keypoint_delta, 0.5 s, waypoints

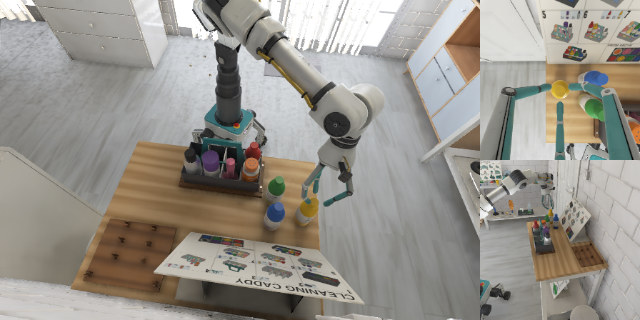R 239 604 260, -3 96 -27, -79 14 59, 41, tips 0 -27 200, 23 14 199, -23 14 199. Base. Camera 782, 3 84 54, 100 -3 0

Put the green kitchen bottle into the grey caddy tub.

R499530499476504518524495483t500511499i491495499m509494499 B500500500
